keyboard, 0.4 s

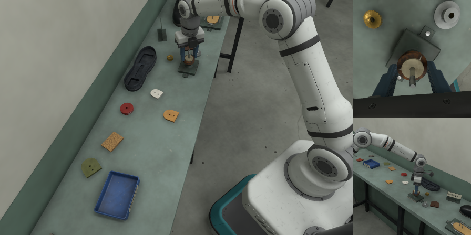R 45 671 783, 0 100 0, 94 0 33, 47. Camera 736, -1 82 57, 100 1 0

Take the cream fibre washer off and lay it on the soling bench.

> s1 x18
